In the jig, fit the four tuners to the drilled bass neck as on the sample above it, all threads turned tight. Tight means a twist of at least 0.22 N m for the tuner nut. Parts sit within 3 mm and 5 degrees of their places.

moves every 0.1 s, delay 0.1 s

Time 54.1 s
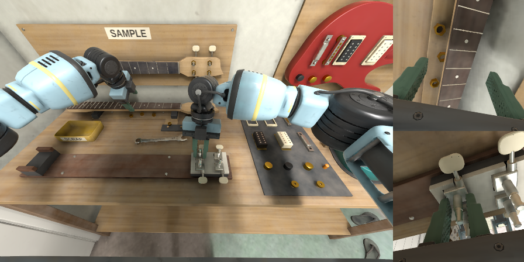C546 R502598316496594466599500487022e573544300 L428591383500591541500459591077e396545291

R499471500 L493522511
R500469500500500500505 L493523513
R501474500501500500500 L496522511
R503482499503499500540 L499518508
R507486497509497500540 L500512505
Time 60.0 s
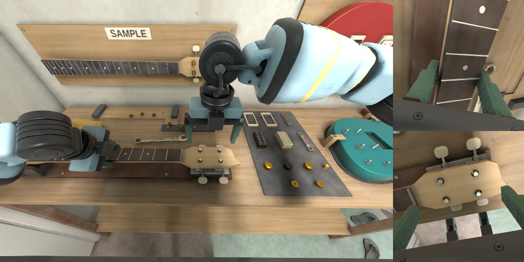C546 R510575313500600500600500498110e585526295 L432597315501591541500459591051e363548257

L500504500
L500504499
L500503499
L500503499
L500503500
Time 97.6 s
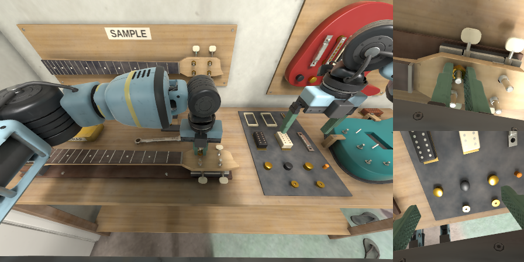C546 R577572320500600500600500498110e630532265 L502597317500600500600500493016e427541301

hold
L501500500500502500510
L501500500500501500508
L500500500500501500500
hold
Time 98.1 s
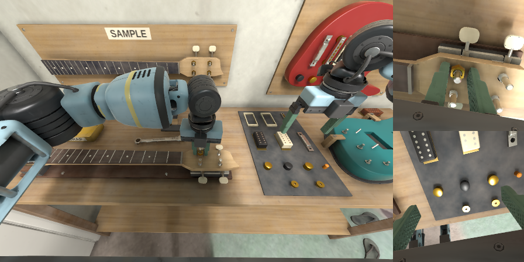C546 R577572320500600500600500498110e630532265 L503596317500600500600500492024e427541301

L500499500
L500492500
L500483500
L498478501500498500500
L496478504500495500505
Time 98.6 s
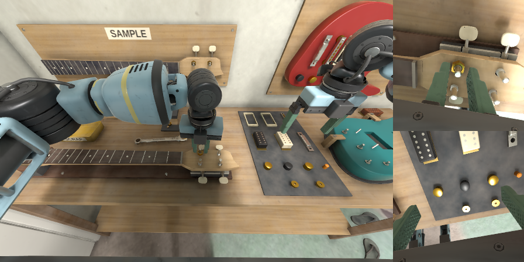C546 R577572320500600500600500498110e630532265 L502592317500600500600500491024e427539301

L489485511501488499500
L481494517501480498507e482495497
L475499524501472497500e477499496
L470500529502466496506e475500495
L468501531502464496500e474502494
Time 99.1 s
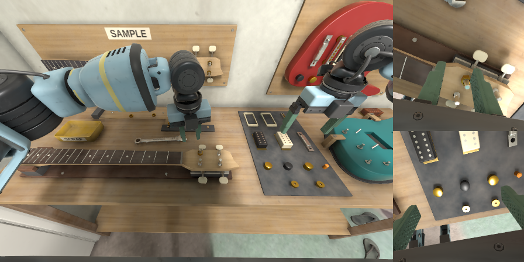C546 R577572320500600500600500498110e630532265 L493586326503600502596496527041e421536299

L467501532501464496505e477502494
L468501531500464496500e480503494
L468499531500464495506e482501494
L468500531500464495500
L468501531500464494506
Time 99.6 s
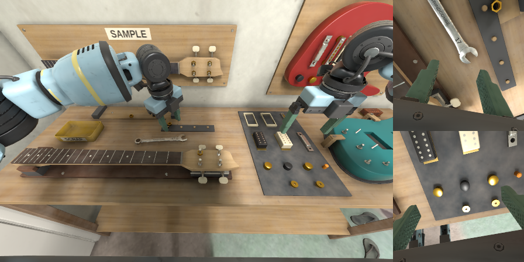C546 R577572320500600500600500498110e630532265 L475587344508599507556490582052e409538296

L468501531500464494500
L468500531499464494500
L468500531498464493500e493501497
L468501531498465493500e495500498
L468505531498465493500e497503498
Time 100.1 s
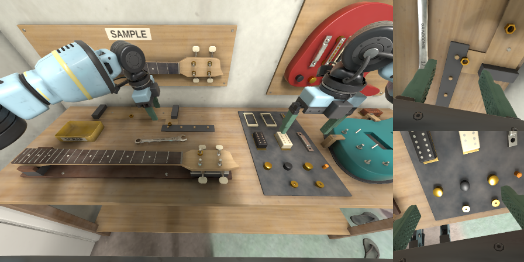C546 R577572320500600500600500498110e630532265 L458587360514598512490489599058e403539294

L469511531498466493500
L472518528498469493500
L477526522498474494500
L484522516499482496500
L490516510499489498500
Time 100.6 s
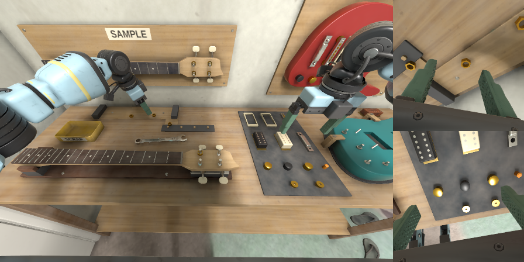C546 R577573320500600500600500498110e630532265 L442597375518597517436499576058e404545295

L495509505500494499500
hold
hold
hold
L505505505500500500476
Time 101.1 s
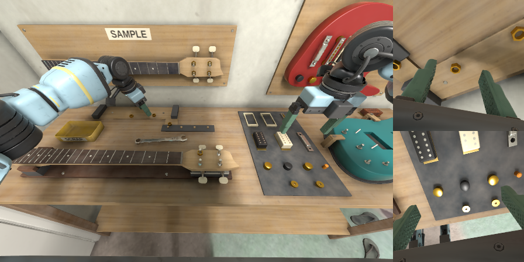C546 R577572320500600500600500498110e630532265 L441600377518597517432499573058e404547295

L510511510500500500470
L514517511
L512520510
L508518508
L504513505
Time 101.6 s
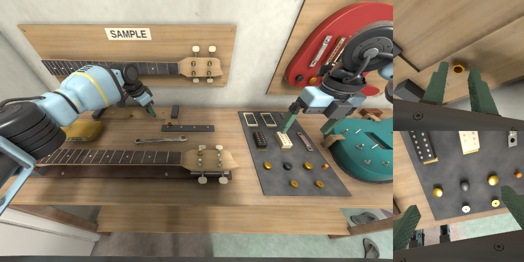C546 R577573320500600500600500498110e630532265 L446607381518597517432499573028e413550298

L502509502
L501506501
hold
L500503501
hold
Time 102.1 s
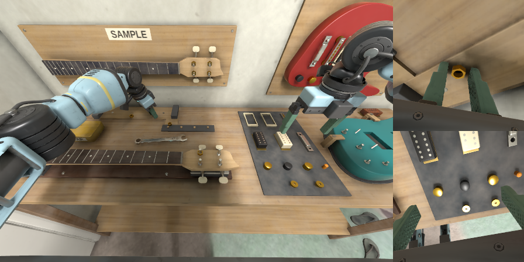C546 R577572320500600500600500498110e630532265 L447610383518597517432499573028e417552299

L500503501500500500472
hold
L500503501500500500500
hold
hold
hold
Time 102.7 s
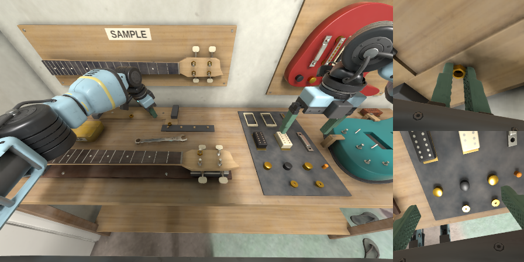C546 R577572320500600500600500498110e630532265 L447610382518597517432500573016e418552299

L499493500
L498481499
L496464495e485480499
L496456489e478476495
L505460480
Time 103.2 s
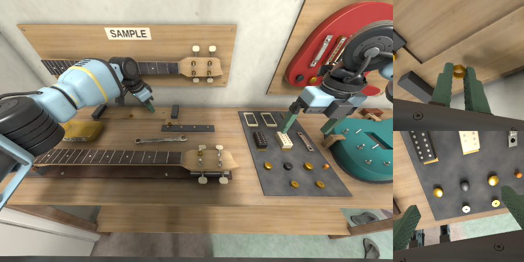C546 R577572319500600500600500498110e630532265 L446599381518597517432499573016e414547298

L517469471
L529480462499497500500
L536485456498491500500
L538491454496482500500e492490496
L535496457495473501500e500489499
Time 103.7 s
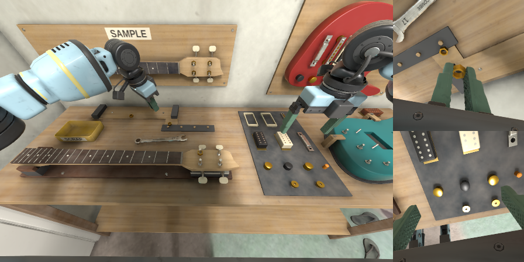C546 R577572320500600500600500498110e630532265 L459586362516597518425500566016e402540294

L533499459495467501500e508490503
L531500461495464501500
L530500462496462502500
L530501463497463502500
L530499463499463502500
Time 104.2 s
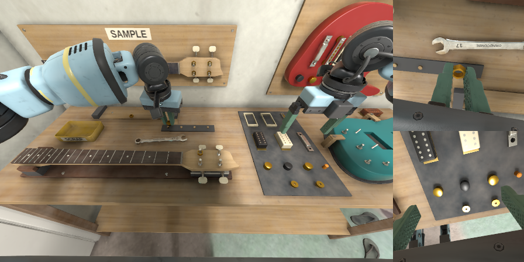C546 R577572320500600500600500498110e630532265 L476585340502599516400500508016e406535295

L530499462500462502500e526491507
L529499462501463502500e531490507
L529500462502463502500e532492506
L528499464503464502500e534494505
L527500467504467502500e534493503
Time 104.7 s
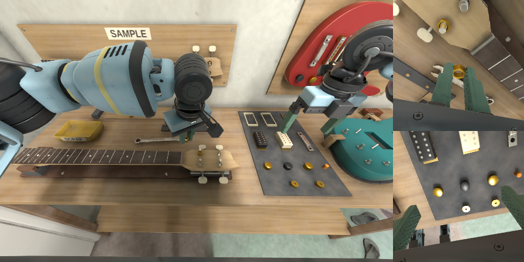C546 R577572320500600500600500498110e630532265 L492584320487598514418497442016e422531299

L523501472504472501500
L517503479503479501500
L509509487502487501500
L504511494501494500500
L502509498500498500500
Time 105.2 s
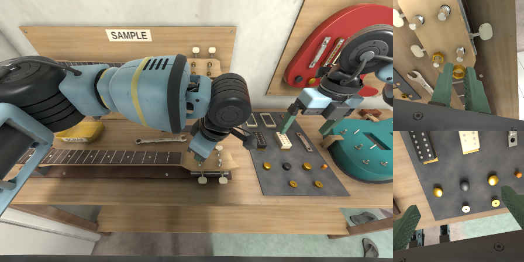C546 R577574320500600500600500498110e630532265 L502588308479597513447500415016e436531301

hold
hold
hold
L499501500
L499503500
L500504500
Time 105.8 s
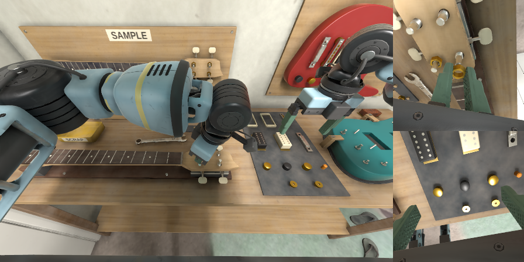C546 R577574320500600500600500498110e630532265 L502590308479597513448500414016e437532301

L500505500
L500505500
L500505500
L500505500
L500505500
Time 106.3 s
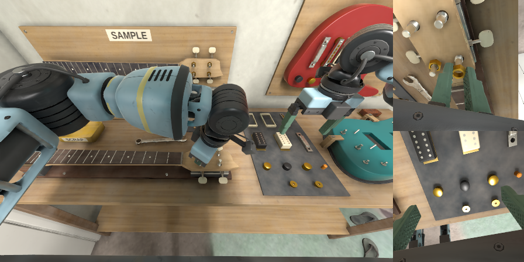C546 R577574320500600500600500498110e630532265 L502592308479597512448500414016e437534301

L500505500
L500505500
L500505500
L500505500
L500505500
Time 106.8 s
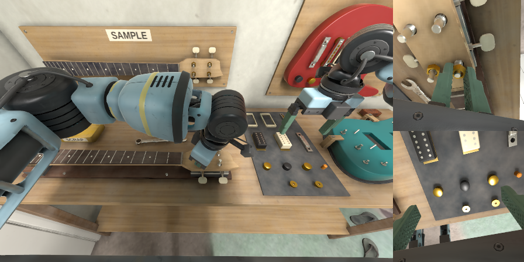C546 R577574320500600500600500498110e630532265 L502595308479597513448500415016e437536301

L500505500
hold
L500502500
hold
hold
L499502500500522500500
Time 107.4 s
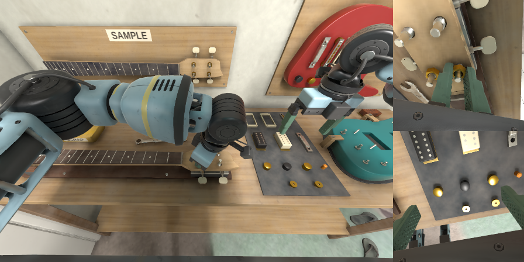C546 R577574320500600500600500498110e630532266 L502597308478597513448500415016e437536301

L499501500500544500500e487495499
L499501500499552500500
L499500500499552500500
L499500500500552501500
L499500499500550501510e477499498
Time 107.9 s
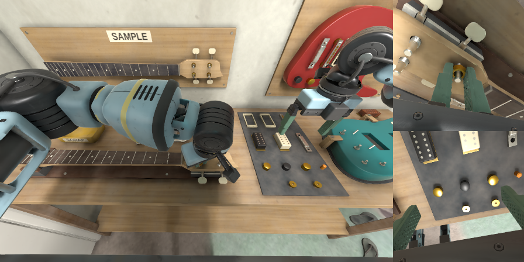C546 R577574320500600500600500498110e630533266 L502597309492597524405500469016e430536301

L499500499500531501509
hold
hold
L501501500498496500500
L500501501495478499500
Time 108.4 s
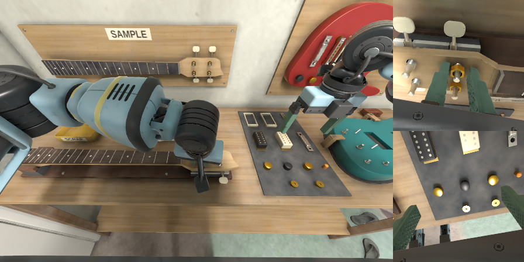C546 R577572320500600500600500498110e630532265 L502595308503597525401499515025e424534300

L500500501491459499500e513504502
L500500500489450498500
L500500499490448496500e503504500
L499500500491448493500
L500499501493452492475
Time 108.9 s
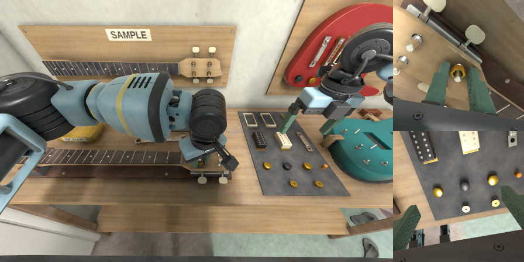C546 R577574320500600500600500498110e629532266 L502597308495600506421500439025e427538301

L500502500495470495500
hold
L500500499500498500500
L500500499500504500500
L500500499500524500500
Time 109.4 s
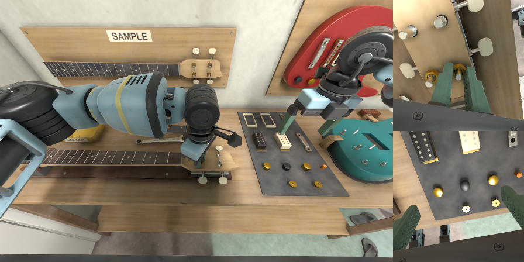C546 R577574320500600500600500498110e630533266 L502597309500600500448500414016e425541301

L500500500500545500500e499499500
L500500499500555500500
L500500499500557501500
L500500499499556501500
L499500499499557501500e499500500
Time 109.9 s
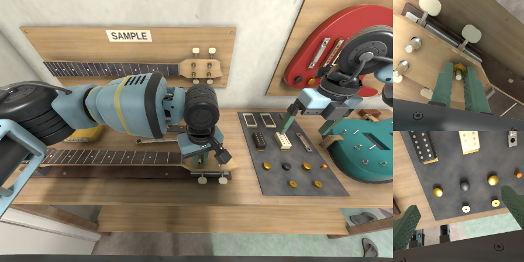C546 R577574320500600500600500498110e630533265 L502597308500600501403500475016e425541301

L499500499500556501500
L499500499500556501500
L499500499500557501500e500500500
L499500499500557501500
L498500500500557501500
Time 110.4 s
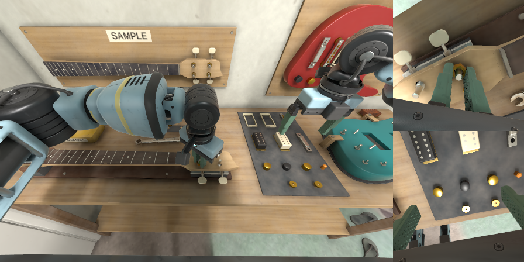C546 R577574320500600500600500498110e630533265 L502597308501600500431500573016e425541301

L498500500500557501500e500499500
L498500500500556501500
L498500500501557501500
L498500500501557501500
L498500501500557501500e500498500
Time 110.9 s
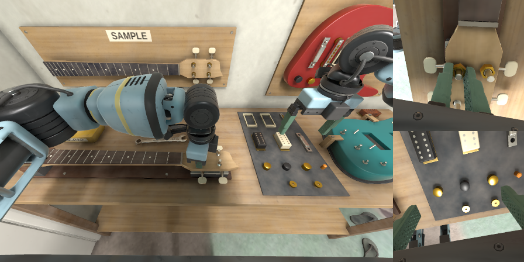C546 R577574320500600500600500498110e630533266 L502597308501600500540500591016e425542301

L499500501500557501500
L499500501501556501500
L499500501501556501500
L499500501501557500500e499498500
L499500501501556500500
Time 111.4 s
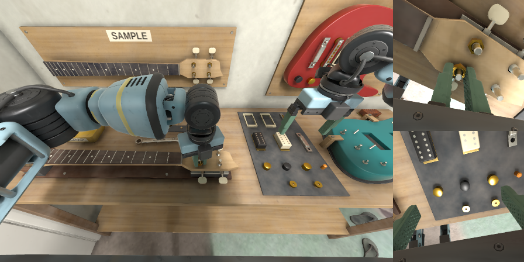C546 R577574320500600500600500498110e630533266 L502597308500600500600500509016e425542301

L499500501501556500500
L500500501500557500500
L500500501500556500500e500498500
L500500500500554500510
L500500500500538500508
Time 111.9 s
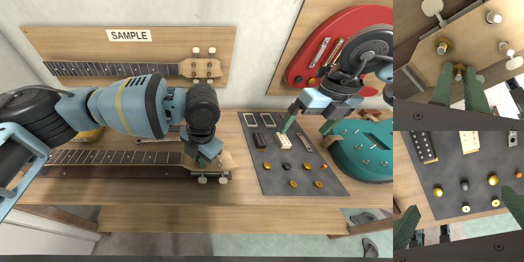C546 R577574320500600500600500498110e630532265 L502597308500600500565500424016e425542301

L500500500500515500500
hold
L500500500500499500500
L500500500500481500500
L500500500500458500500e500498500
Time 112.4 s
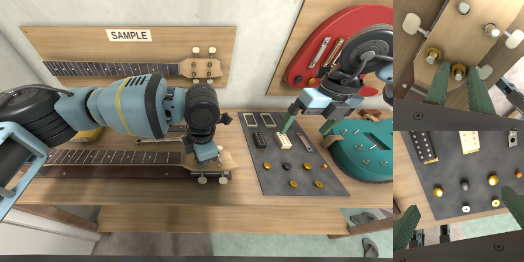C546 R577574320500600500600500498110e630532265 L502597308500600500536500407024e425542301

L500500500500446500500
L500500500501443500500
L500500500501444500500e500499500
L500500500500444499500
L500500500500443499500
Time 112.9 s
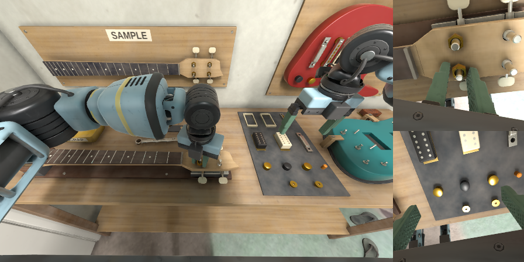C546 R577574320500600500600500498110e630532265 L502597308500600500596500474024e425542301

L500500500500443500500e500498500
L500500500500443500500
L500500500500443500500
L500500500500443500500e500498500
L500500500500444500500
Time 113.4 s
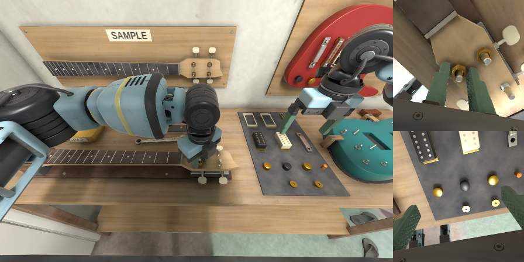C546 R577574320500600500600500498110e630532265 L502597308500600500570500572024e425542301

L500500500500443500500
L500500500500444499500e500499500
L500500500500443499500
L500500500500444500500
L500500500500443500500e501498500
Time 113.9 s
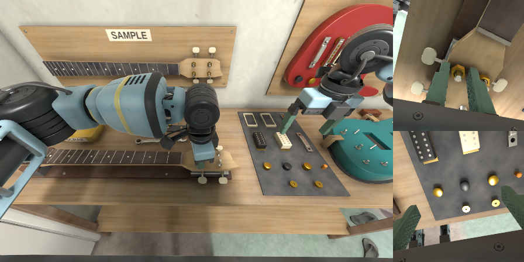C546 R577574320500600500600500498110e630532265 L502597308500600500471500596024e425541301

L500500500500444500500
L500500500500444500500
L500500500500443500500e500499500
L500500500500444499500
L500500500500444499500
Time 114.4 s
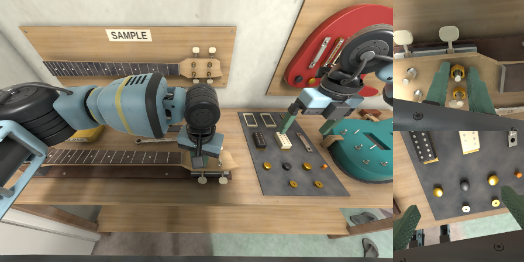C546 R577574320500600500600500498110e630532265 L502597308500600500402500521024e425541301

L500500500500443500500e500497500
L500500500500443500500
L500500500500443500500
L500500500500458500500
L500500500500481500500
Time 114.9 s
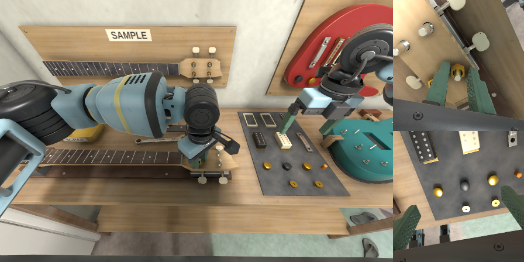C546 R577573320500600500600500498110e630532265 L502597308500600500434500425024e425540301

hold
hold
L500500500500500500476
hold
hold
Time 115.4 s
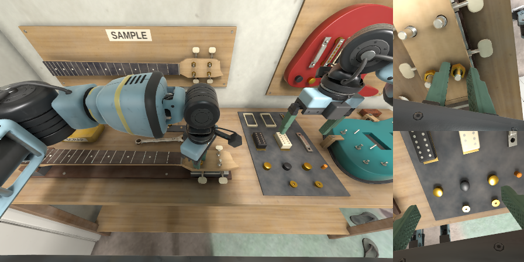C546 R577573320500600500600500498110e630532265 L502597308500600500448500414016e425541301

hold
L500500500500506500500
L500500500500526500500e500497500
L500500500500546500500
L500500500500555500500
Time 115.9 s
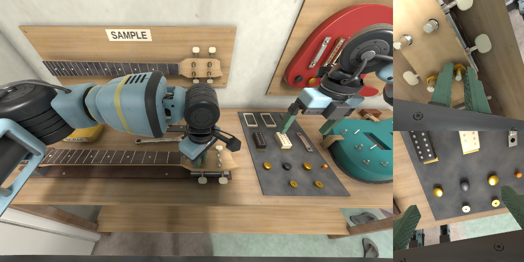C546 R577573320500600500600500498110e630532265 L502597308500600500421500439016e425540301

L500500499500557500500e500500500
L500500499500557500500
L500500499500556501500
L499500499500557501500e500501500
L499500499500557500500
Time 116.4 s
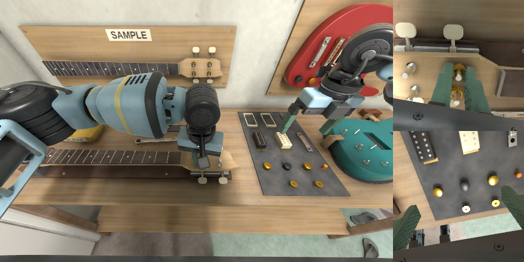C546 R577573320500600500600500498110e630532265 L502597308500600500404500529016e425541301

L499500500499557501500
L499500500500556501500e501499500
L499500500500556501500
L499500500500556501500
L499500500500556501500e500499500
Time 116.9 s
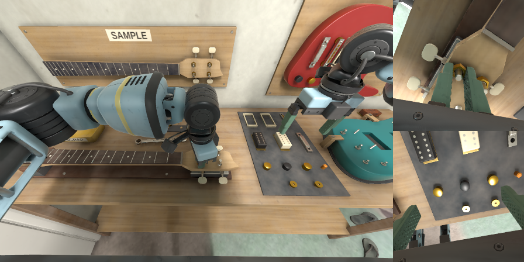C546 R577574320500600500600500498110e630532265 L502597308500600500490500599016e425542301

L499500500500557501500
L499500500500557501500
L499500500500557501500e500500500
L499500501500557500500
L499500501500556500500
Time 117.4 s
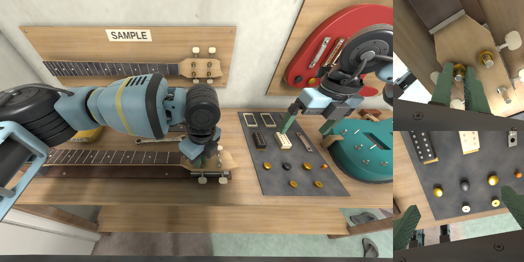C546 R577574320500600500600500498110e630532265 L502597308500600500583500556016e425542301

L499500500501556501500e500498500
L499500500501556501500
L499500501500557501500
L499500501500556500500e500499500
L500500500500556500500
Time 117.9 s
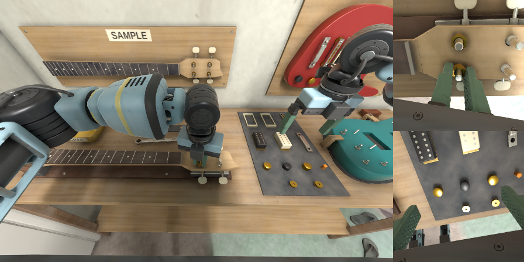C546 R577574320500600500600500498110e630532265 L502597308500600500594500465016e425542301

L500500500500557501500
L500500500500555501510e500499500
L500500500500535500508
L500500500500513500500
L500501500500502500500
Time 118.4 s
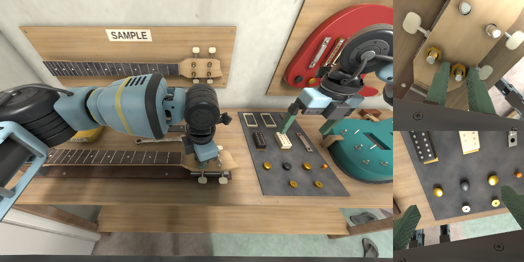C546 R577574320500600500600500498110e630532265 L502597308500600500536500407024e425542301

L500500500500498500500
L500500500500479500500
L500500500500456500500
L500500500500445500500e500498500
L500500500501444500500
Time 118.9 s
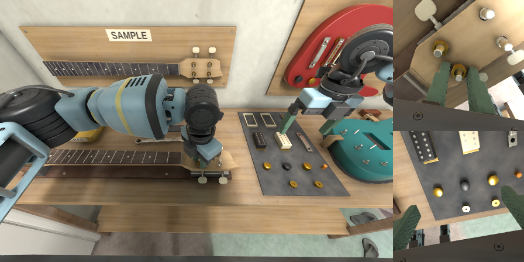C546 R577574320500600500600500498110e630532265 L502597308500600500572500430024e425543301

L500500500501444500500
L500500500500443499500e500499500
L500500500500443499500
L500500500500444500500
L500500500500444500500
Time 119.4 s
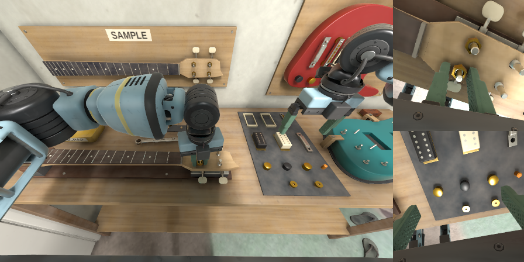C546 R577573320500600500600500498110e630532265 L502597308500600500592500539024e425542301

L500500500500444500500e500498500
L500500500500443500500
L500500500500443500500
L500500500500443500500e500498500
L500500500500444500500
